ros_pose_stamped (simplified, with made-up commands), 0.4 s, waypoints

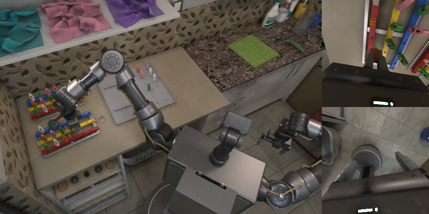R 386 -244 882, 0 0 -100, 0 -100 0, 110. L -36 677 934, 0 -1 -100, 56 83 0, 11. Base. Camera -390 67 1977, 53 23 -81, 47 -88 6
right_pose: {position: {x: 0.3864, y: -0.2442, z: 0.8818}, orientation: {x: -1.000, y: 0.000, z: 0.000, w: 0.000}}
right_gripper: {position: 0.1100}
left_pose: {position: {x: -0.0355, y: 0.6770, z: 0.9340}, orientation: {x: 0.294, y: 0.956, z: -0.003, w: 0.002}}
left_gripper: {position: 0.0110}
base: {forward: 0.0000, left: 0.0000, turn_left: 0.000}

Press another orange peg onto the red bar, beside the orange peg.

right_pose: {position: {x: 0.3866, y: -0.2440, z: 0.8818}, orientation: {x: -1.000, y: 0.000, z: 0.000, w: 0.000}}
left_pose: {position: {x: -0.0669, y: 0.6767, z: 0.9234}, orientation: {x: 0.264, y: 0.965, z: 0.000, w: 0.000}}
left_gripper: {position: 0.0000}
base: {forward: 0.0000, left: 0.0000, turn_left: 0.001}
